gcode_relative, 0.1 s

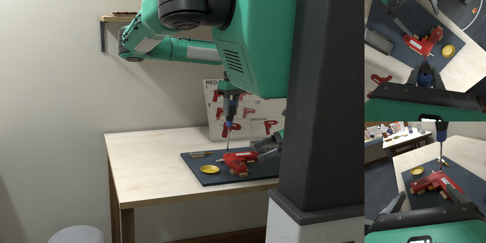R 411 -141 85, 30 83 -47, 94 -34 0, 110. L 508 -60 212, 2 1 -100, -41 91 1, 32. Base. Camera -686 461 562, 92 -26 -29, -27 -96 1

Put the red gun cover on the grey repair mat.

T2 G91 G1 X0.8 Y0.3 Z0.0 A0.1 B0.0 C-12.0 S0.3
